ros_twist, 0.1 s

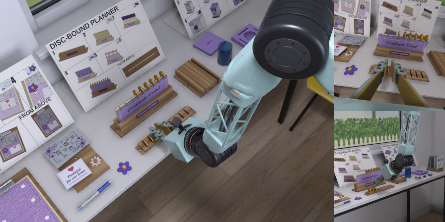R 977 259 74, 80 -2 -59, -2 -100 0, 13. Camera 374 698 1186, 46 -37 -80, -69 -72 -6

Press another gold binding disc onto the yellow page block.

twist: {linear: {x: 0.024, y: 0.002, z: -0.082}, angular: {x: 0.00, y: 0.00, z: 0.00}}
gripper: {position: 0.013}
